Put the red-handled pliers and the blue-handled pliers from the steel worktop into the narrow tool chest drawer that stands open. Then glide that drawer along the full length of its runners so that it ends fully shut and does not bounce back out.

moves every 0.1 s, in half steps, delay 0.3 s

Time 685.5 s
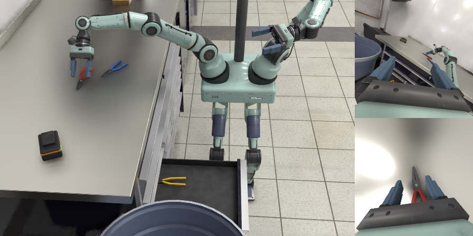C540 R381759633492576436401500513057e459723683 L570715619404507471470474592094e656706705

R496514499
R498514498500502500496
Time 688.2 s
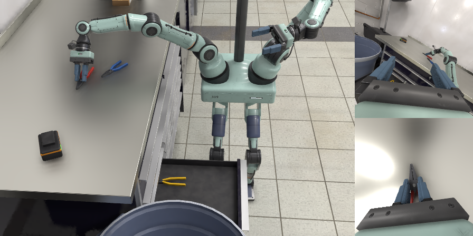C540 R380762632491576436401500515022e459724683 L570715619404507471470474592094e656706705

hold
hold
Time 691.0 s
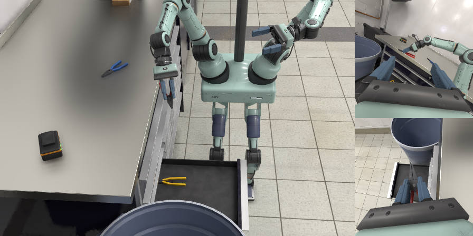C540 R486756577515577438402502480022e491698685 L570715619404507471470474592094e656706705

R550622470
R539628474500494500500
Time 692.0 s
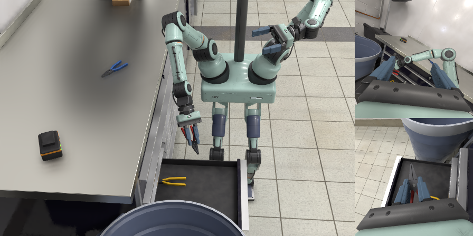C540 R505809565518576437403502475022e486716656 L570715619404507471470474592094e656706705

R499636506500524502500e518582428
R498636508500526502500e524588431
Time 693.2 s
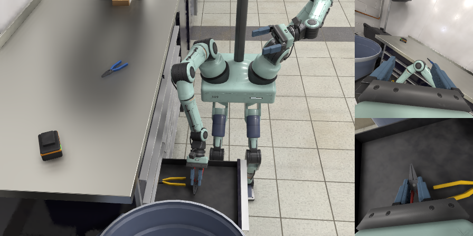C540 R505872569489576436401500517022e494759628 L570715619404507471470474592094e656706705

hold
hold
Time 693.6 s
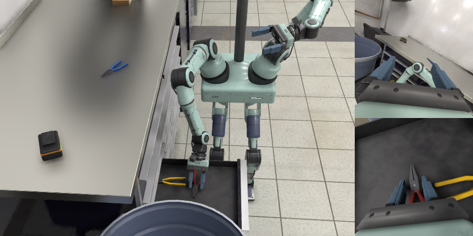C540 R505876569488576436402500519041e493762628 L570715619404507471470474592094e656706705

R499450504500508500500
R498414508500514500500
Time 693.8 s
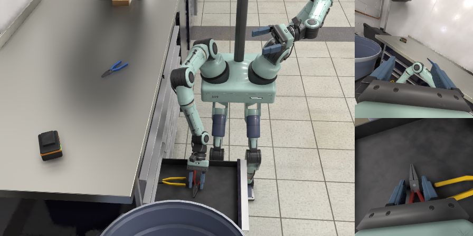C540 R505876569488576436402500519041e493762628 L570715619404507471470474592094e656706705

R497392514502520502500
R496376520502526502500
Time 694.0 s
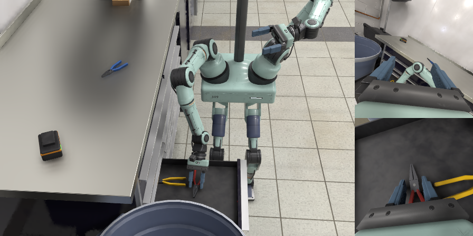C540 R505872570487576436402500521041e494759628 L570715619404507471470474592094e656706705

R495368523502528502500
R491368529500528500500e528380547
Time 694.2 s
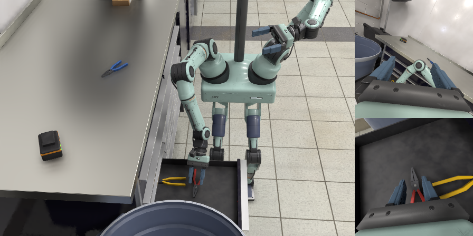C540 R505864571483576437403500526041e495751630 L570715619404507471471474592094e656706705

R493368531500524500500
R493368533500522500500
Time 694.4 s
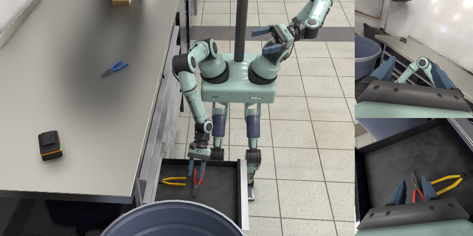C540 R504853572478576439406499534041e497740632 L570715619404507471471474592094e656706705

R493368533500520502500
R490368535500518502500
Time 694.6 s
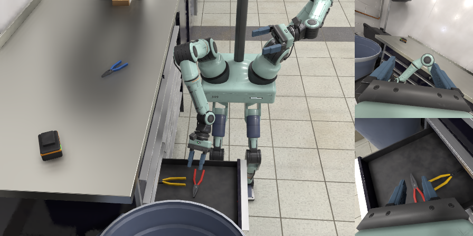C540 R504841575473576441409500541041e499730637 L570715619404507471471474592094e656706705

R488370536500516502500
R487370538500512500500
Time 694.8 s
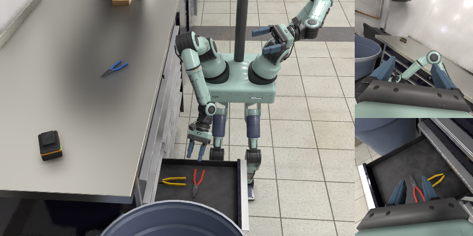C540 R503830578470576442411500546041e500721643 L570715619404507471471474592094e656706705

R485372540500510500500
R485372542500508500500
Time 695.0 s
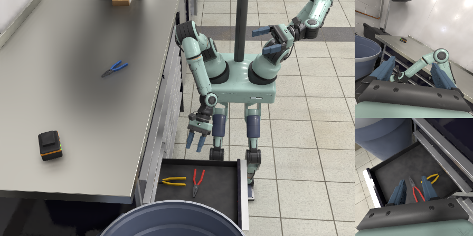C540 R502819581467575443414499550041e500713651 L570715619404507471471474592094e656706705

R480372543500506500503
R476374544498504502500
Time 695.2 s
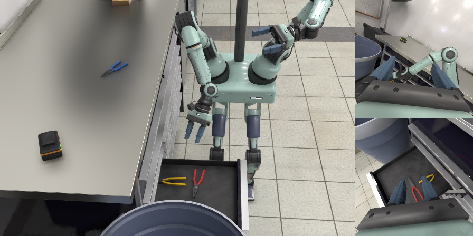C540 R501808585465575444415499553041e499706660 L570715619404507471471474592094e656706705

R471376547498504502500
R464382551
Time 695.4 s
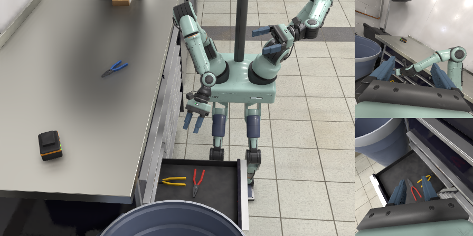C540 R500797588464575445416500555044e497701670 L570715619404507471471474592094e656706705

R459384554500504500503
R450390557500504500500
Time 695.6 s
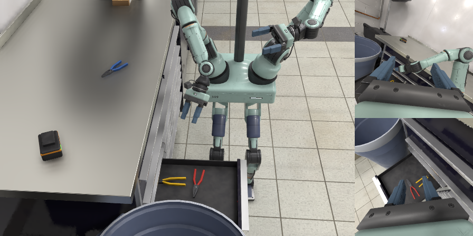C540 R497786592463575445417500556044e495698680 L570715619404507471471474592094e656706705

R442394559498504502500
R431404562498506502500
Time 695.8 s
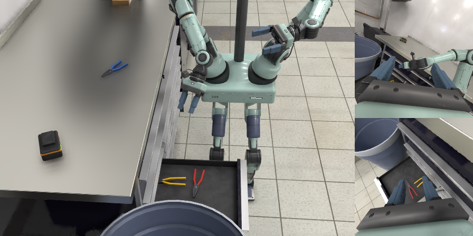C540 R494776597462574445417500556047e493696691 L570715619404507471471474592094e656706705

R422412565500506502504
R411424568500508500500
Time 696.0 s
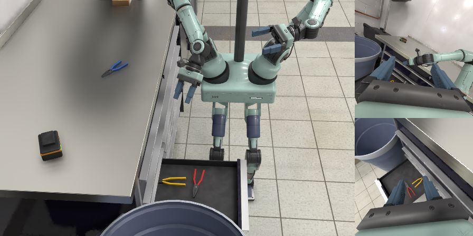C540 R489766602462574445418500557047e491696701 L570715619404507471471474592094e656706705

R405436569500508500500
R396450571500508500500
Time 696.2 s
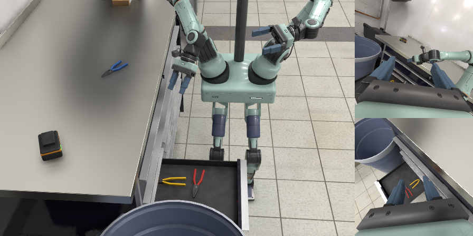C540 R483758608460574445419500559051e490696710 L570715619404507471471474592094e656706705

R392460572502508500504
R388474571502508500500e485528566
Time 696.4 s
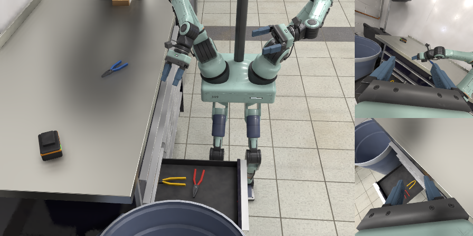C540 R475752614459574446420500561051e489698719 L570715619404507471471474592094e656706705

R386482571
R384494568502504500500
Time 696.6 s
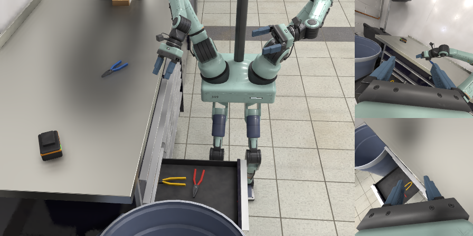C540 R466749620458574447422500562055e488700725 L570715619404507471471474592094e656706705

R382500568502504500504
R385510566502504498500
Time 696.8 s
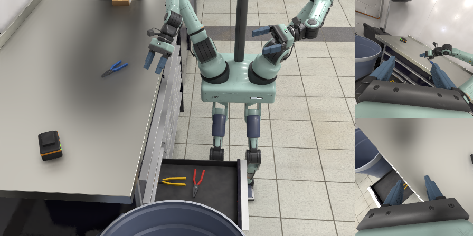C540 R456747626457574448423500564055e487703731 L570715619404507471471474592094e656706705

R385516566
R385524564502500498500
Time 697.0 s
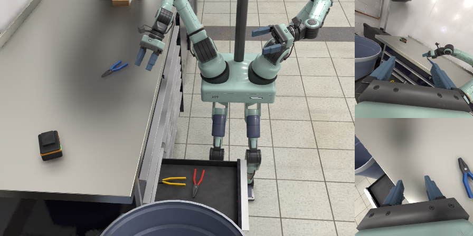C540 R446747632457574449424500565059e486705735 L570715619404507471471474592094e656706705

R386528563502498498500
R390534559502496498500
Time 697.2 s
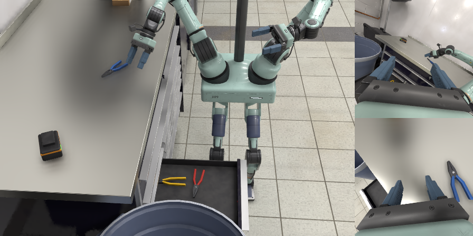C540 R436748638457575450424500565059e484708738 L571715619404507471471474592094e656706705

R400540553502494498500
R421540544
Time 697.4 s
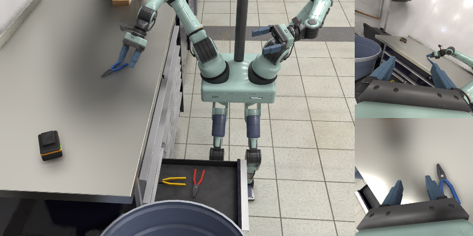C540 R426750643457576450424500565059e482711741 L570715619404507471471474592094e656706705

R444534529500496500500
R470522516
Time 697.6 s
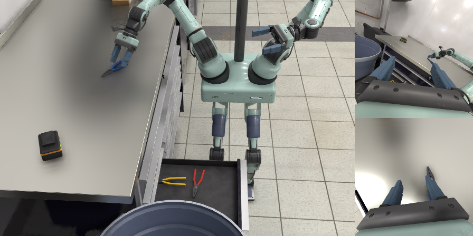C540 R417753648459576450423500564059e478714742 L570715619404507471471474592094e656706705

hold
hold
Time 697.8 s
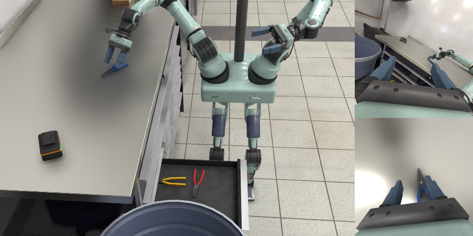C540 R411757651460576450422500562059e476717743 L570715619404507471470474592094e656706705

hold
R494510501500500500496
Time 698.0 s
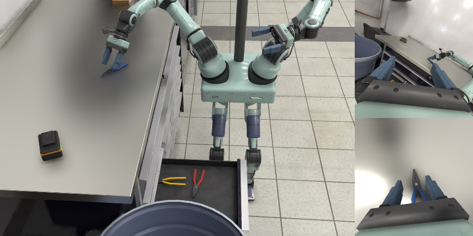C540 R410758652460576449422500562059e475718744 L570715619404507471470474592094e656706705

R487518503500498500493
R487526503
R491526502500500500496
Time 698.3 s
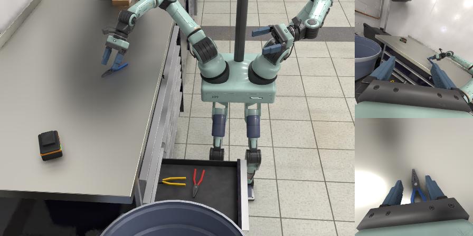C540 R410758652460576449422500562059e475718744 L570715619404507471470474592094e656706705

R498524502
R500520500
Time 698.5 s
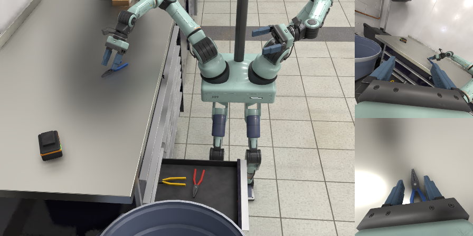C540 R408760652460576449421500562052e474719744 L570715619404507471470474592094e656706705

hold
hold
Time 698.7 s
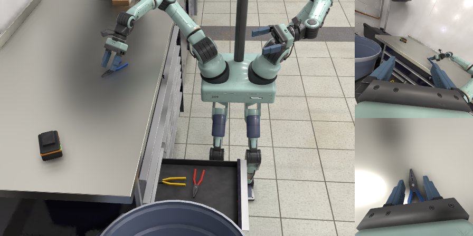C540 R408762652460576449421500562048e473720744 L570715619404507471470474592094e656706705

hold
R500500500500500500460
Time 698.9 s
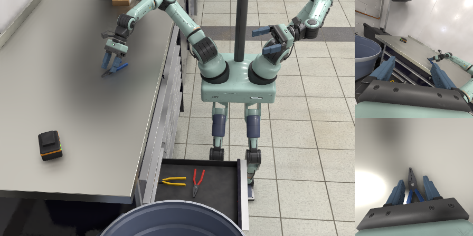C540 R408764652460576449421500562048e473720744 L570715619404507471470474592094e656706705

R500500500500500500460
R500500500500500500460
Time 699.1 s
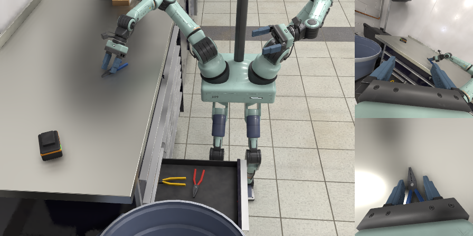C540 R408764652460576449422500562048e473720744 L570715619404507471470474592094e656706705

hold
R500498500
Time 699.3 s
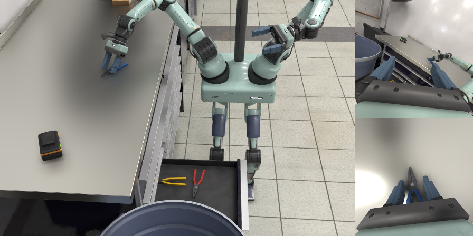C540 R408764652460576449421500562025e473720744 L570715619404507471470474592094e656706705

R500486500
R500468500
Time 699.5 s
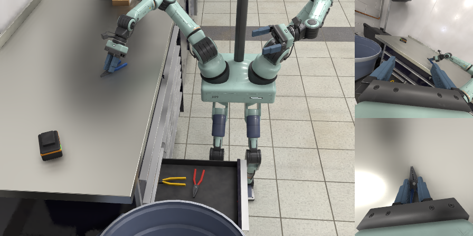C540 R408764652460576449422500562022e473720744 L570715619404507471470474592094e656706705

R500454500
R500448500
R502462500
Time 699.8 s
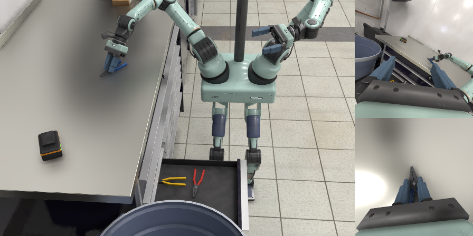C540 R408763652460576449421500562022e474719744 L570715619404507471470474592094e656706705

hold
R500494500
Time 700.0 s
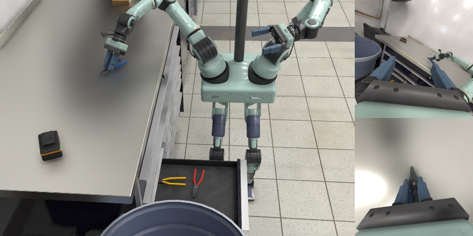C540 R408759652460576449421500562022e474719744 L570715619404507471470474592094e656706705

hold
hold
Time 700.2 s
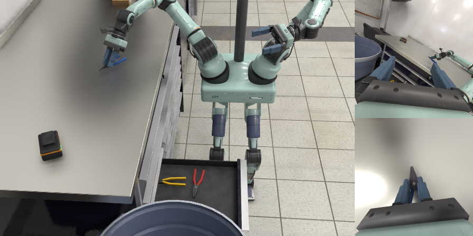C540 R408756652460576449421500562022e474718743 L570715619404507471470474592094e656706705

R519488490
R540478476502500500500
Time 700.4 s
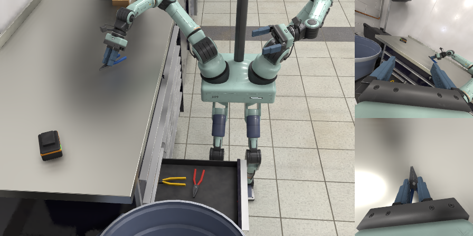C540 R408756652460576449422500562022e474718743 L570715619404507471470474592094e656706705

R571468458
R592466445e525466479
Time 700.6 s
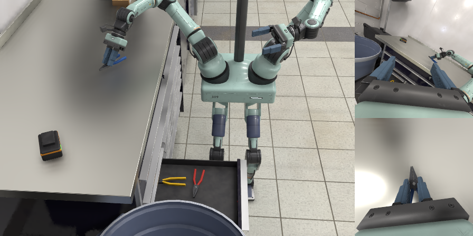C540 R408755652460576449422500562022e474718743 L570715619404507471470474592094e656706705

R609468436502500498500
R615474434
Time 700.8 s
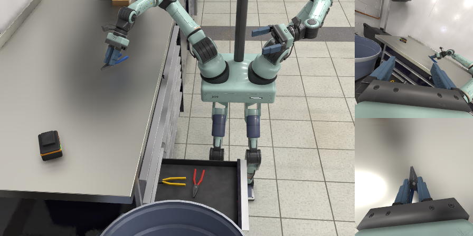C540 R413753649460576450422499562022e476716742 L570715619404507471470474592094e656706705

R620480433
R622486433
